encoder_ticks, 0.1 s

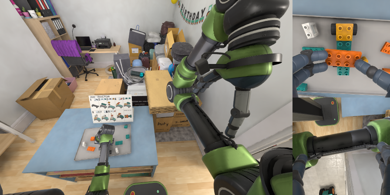R joints -5 79 127 -3 115 2, 275 -199 1501, 0 0 -100, 100 0 0, 126, tips 0 -75 146, 12 74 147, -12 74 147. L joints 1 -2 104 -40 -99 -98, 449 295 868, 0 -1 -100, 0 100 -1, 44, tips 0 31 129, 12 -30 130, -12 -30 130. Torso joints 694. Base. Camera 115 -6 1703, 71 -6 -70, -8 -100 0
1994,2943,3488,2010,3354,2073,126,0,-75,146,12,74,147,-12,74,147,2057,2023,3232,1593,926,934,44,0,31,129,12,-30,130,-12,-30,130,694,0,0,2048

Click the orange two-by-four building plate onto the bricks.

1994,2943,3488,2010,3354,2073,126,0,-75,146,12,74,147,-12,74,147,2061,2021,3223,1590,902,969,29,0,20,125,12,-22,128,-12,-22,128,694,0,0,2048
